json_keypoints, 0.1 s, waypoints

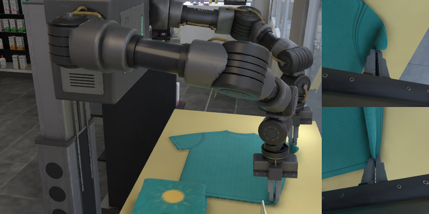R 562 -120 823, 9 0 -100, 100 0 9, 5. L 633 179 848, 10 0 -100, 100 0 10, 3. Base. Camera 455 -1006 1432, -22 90 -38, 97 23 0
{"right": {"points": [550.2, -120.2, 942.6, 549.2, -119.7, 821.9, 573.8, -119.7, 824.3]}, "left": {"points": [621.3, 179.5, 967.4, 644.5, 179.3, 849.1, 621.2, 179.2, 846.8]}, "base": [0.0, 0.0, 0.000]}

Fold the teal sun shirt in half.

{"right": {"points": [546.1, -120.7, 944.5, 547.8, -119.9, 823.8, 574.0, -120.0, 827.1]}, "left": {"points": [612.0, 177.6, 979.2, 636.8, 177.0, 861.4, 616.9, 176.9, 858.9]}}
